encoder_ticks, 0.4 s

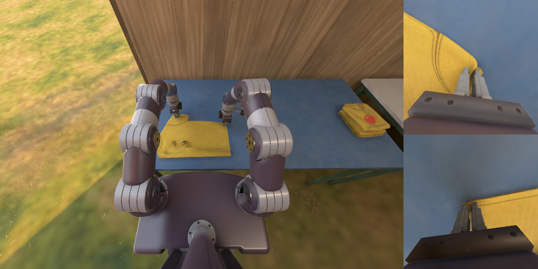R joints -5 46 25 74 0 34 -84, 516 -149 15, 0 0 -100, -100 0 0, 11. L joints -2 62 13 59 0 46 -88, 586 171 14, 1 0 -100, 100 0 1, 13. Torso joints 692. Base. Head 0 60. Camera 9 0 751, 50 0 -87, 0 -100 0
1990,2572,2337,2892,2045,2439,1087,11,2026,2748,2196,2718,2051,2571,1045,13,692,0,0,2048,2048,2730

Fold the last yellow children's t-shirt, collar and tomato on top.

1992,2572,2340,2896,2053,2436,1078,6,2026,2747,2200,2723,2052,2567,1044,7,691,0,0,2048,2048,2730
